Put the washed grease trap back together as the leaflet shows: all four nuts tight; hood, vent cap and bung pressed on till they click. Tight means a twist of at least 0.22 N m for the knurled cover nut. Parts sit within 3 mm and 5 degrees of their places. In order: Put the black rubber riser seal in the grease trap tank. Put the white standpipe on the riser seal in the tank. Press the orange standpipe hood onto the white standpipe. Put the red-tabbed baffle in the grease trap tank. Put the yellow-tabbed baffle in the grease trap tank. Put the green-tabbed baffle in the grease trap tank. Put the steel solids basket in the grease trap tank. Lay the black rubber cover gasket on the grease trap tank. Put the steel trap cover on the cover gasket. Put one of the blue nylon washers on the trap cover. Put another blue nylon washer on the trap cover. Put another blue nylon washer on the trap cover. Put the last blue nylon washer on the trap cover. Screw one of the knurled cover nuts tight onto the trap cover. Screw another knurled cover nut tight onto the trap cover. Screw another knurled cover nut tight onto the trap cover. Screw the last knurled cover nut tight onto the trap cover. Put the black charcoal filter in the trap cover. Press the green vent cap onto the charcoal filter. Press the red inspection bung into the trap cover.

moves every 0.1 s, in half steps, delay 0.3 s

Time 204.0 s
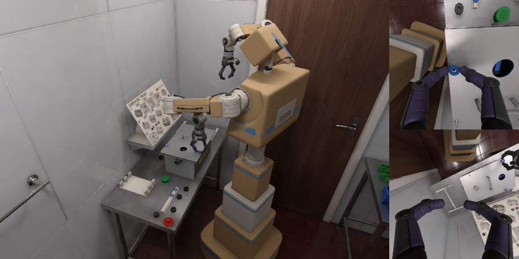C533 R550648623500600500424500435033t500475630i500524630e604577634 L507739553500600500407500537019t500518646i500482647e474643522

hold
Lt500498500i500504499
Lt500499500i500501500
L502496498t500501500i500499500
Lt500503500i500497500
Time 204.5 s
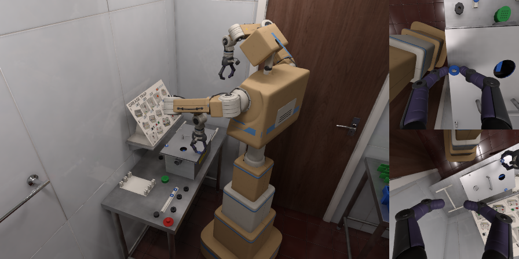C533 R550648623500600500424500435033t500475630i500524630e604577634 L507740553500600500407500537020t500519646i500482647e475643522

Lt500505500i500495500
Lt500506500i500493500
Lt500504500i500495500
hold
hold
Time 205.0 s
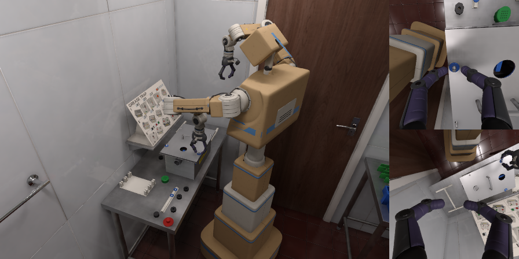C533 R550648623500600500424500435033t500475630i500524630e604577634 L507740553500600500407500537029t500524646i500478647e474643522

L502496500
L502492500
L502468498
L496446496
L465446485502502498500
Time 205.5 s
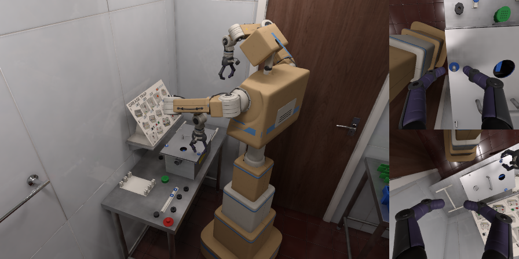C533 R550648623500600500424500435033t500475630i500524630e604577634 L507739553500600500407500537034t500525646i500475647e474643522

L433466470502504498500
L416496450504508496500
L416524436504508496500e480498392
L426542427504508496500
L433548423506510497500
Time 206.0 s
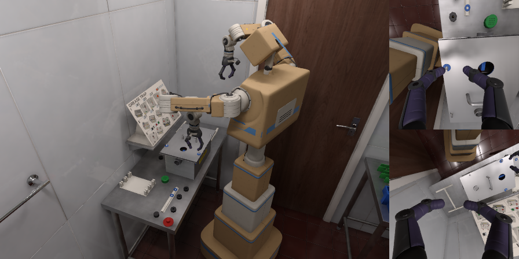C533 R550648623500600500424500435033t500475630i500524630e604577635 L493732546502600503409501541034t500525646i500475647e469636507

L441552422506512497500
L445556423506512497500
L447562421508514497500
L451564425511514495500
L457568426513518495500
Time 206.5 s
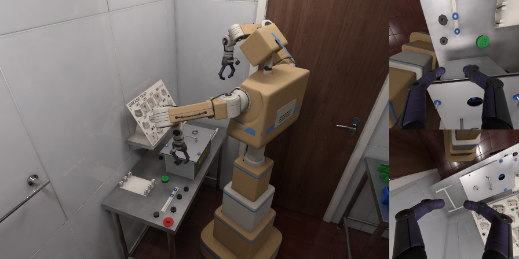C533 R550648622500600500424500435033t500475630i500524630e604577635 L478744528506600506412503548034t500525646i500475647e469639482

L462572430513520495500
L468582439514520495500
L476584452513518495500
L489570471510512497500
L501548490506506501500
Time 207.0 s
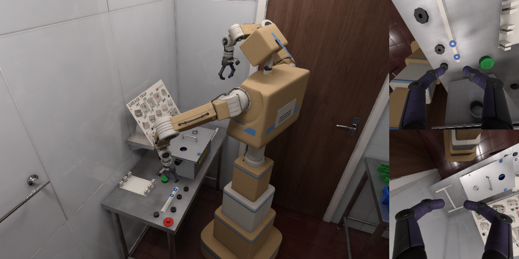C533 R550648622500600500424500435033t500475630i500524630e604577635 L466764510514598515421502562034t500525646i500475647e473648474

L506524501
hold
hold
L502496500500500500500
hold
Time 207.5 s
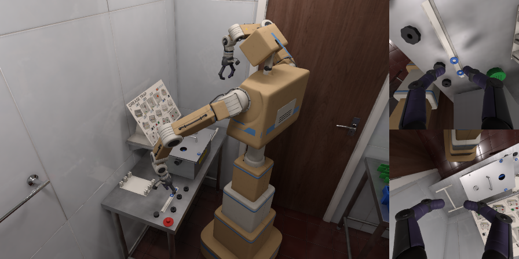C533 R550648622500600500424500435033t500475630i500524630e604577635 L465776506516597518425500566034t500525646i500475647e475657478

hold
L506516505
L507534507
L509542507
L509538507
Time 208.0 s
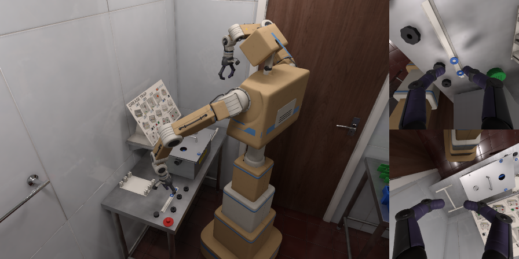C533 R550648622500600500424500435033t500475630i500524630e604577635 L465777506517597518425500566034t500525646i500475647e475658479

L507532507
L506522505
L504510502
hold
hold
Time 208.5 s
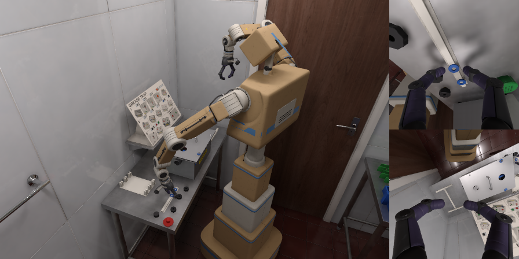C533 R550648622500600500424500435033t500475630i500524630e604577635 L466787508517597519425500566034t500525646i500475647e480668485

hold
L504496500t500495500i500506500
hold
Lt500495500
Lt500495500i500506500
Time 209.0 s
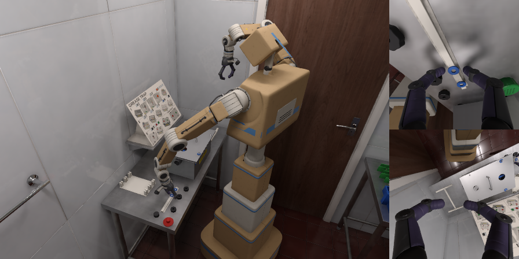C533 R550648622500600500424500435033t500475630i500524630e604577635 L466788508516597518425500566033t500525646i500476647e480668485

Lt500495500i500506500
Lt500495500i500506500
Lt500498499i500504498
Lt500497498i500506497
hold
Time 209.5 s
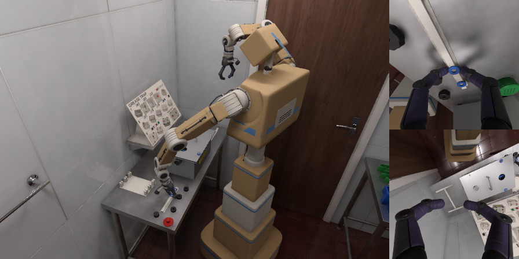C533 R550648622500600500424500435033t500475630i500524630e604577635 L466788508516597518425500566019t500518647i500482648e480668485

Li500505498
hold
L502492500
L502480500
L504460500
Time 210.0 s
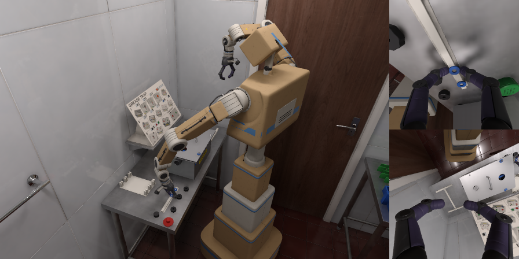C533 R550648622500600500424500435033t500475630i500524630e604577635 L466788508516597518425500566019t500518646i500483646e480668485

L509438511500496500500e470442477
L516420528498492500500
L522408542498490500500
L527402555500488500500
L531404559500488500500
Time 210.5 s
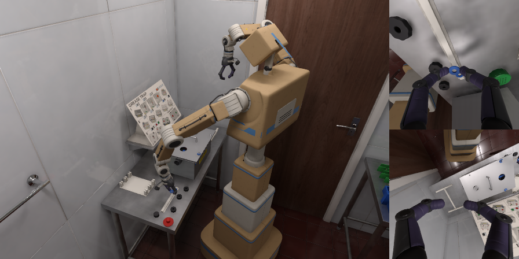C533 R550648622500600500424500435033t500475630i500524630e604577634 L468774512515597518423500563019t500518646i500483646e475657480

L531408559498488500500
L530410563498486498500
L534412565498486498500
L538414570498486500500
L542422570498486500500
